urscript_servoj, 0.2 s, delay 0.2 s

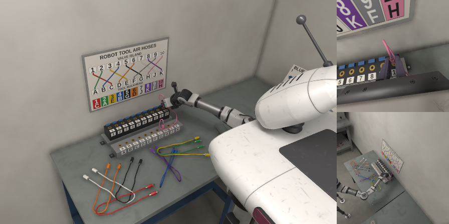R joints 52 83 -87 82 -120 46 31, 989 -91 124, 76 10 -64, 13 -99 0, 14. Torso joints 620. Base. Camera -142 542 1025, 69 -41 -60, -47 -88 6
servoj([0.9070, 1.4530, -1.5222, 1.4241, -2.0981, 0.8032, 0.5372])
rq_move(223)
set_torso([0.620])
set_base([0.000, 0.000, 0.0000])

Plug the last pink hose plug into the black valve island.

servoj([0.9056, 1.4332, -1.5344, 1.4178, -2.1188, 0.7872, 0.5412])
rq_move(254)
set_base([0.000, 0.000, -0.0002])
